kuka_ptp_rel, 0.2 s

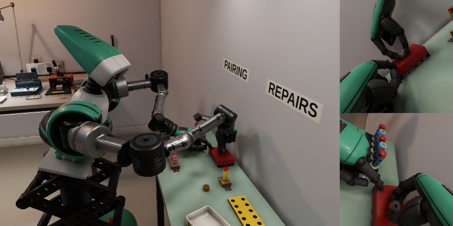R joints 110 40 -87 82 108 -63 -32, 622 -93 851, 0 -3 -100, 34 94 -2, 16, tips 16 30 124, 24 61 125, 7 63 125, -9 41 57, -21 41 52. L joints 114 21 -106 120 27 -88 107, 533 -42 815, 41 -3 -91, -91 3 -41, 0, tips 33 -78 95, 29 -110 122, 5 -40 64, -10 -38 59, -22 -38 54. Torso joints 115. Base. Camera 368 -998 1402, 5 92 -39, 100 -5 -1

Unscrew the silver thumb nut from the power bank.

R: PTP_REL {A1 -2.37, A2 -7.75, A3 4.73, A4 -14.33, A5 7.43, A6 -15.25, A7 -26.64}
R: GRIP(1.5)
R: SET_thumb({thumb_x -0.9, thumb_y -0.4, thumb_z 0.8})
R: SET_ring({ring_x -1.0, ring_y 0.7, ring_z -0.6})
L: PTP_REL {A1 0.00, A2 0.01, A3 0.00, A4 0.06, A5 -0.02, A6 -0.05, A7 0.03}
